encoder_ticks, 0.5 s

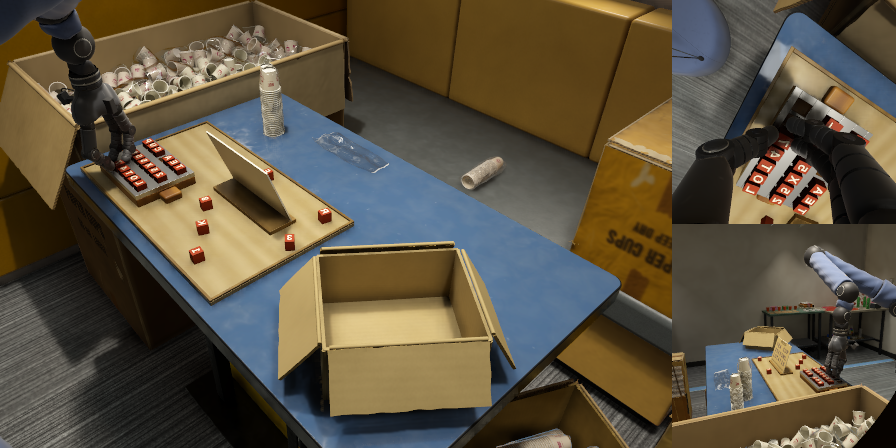R joints -29 124 22 129 -64 12 159, 565 -453 816, 3 -4 -100, 98 -21 3, 12, tips 0 -19 176, 15 12 176, -15 20 178. Torso joints 483. Base. Camera -432 -1117 1492, 77 13 -62, 16 -99 0
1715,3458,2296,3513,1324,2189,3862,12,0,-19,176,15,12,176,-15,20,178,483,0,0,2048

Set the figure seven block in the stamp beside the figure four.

1722,3459,2296,3511,1320,2197,3859,17,0,-21,176,15,15,176,-15,21,178,483,0,0,2048
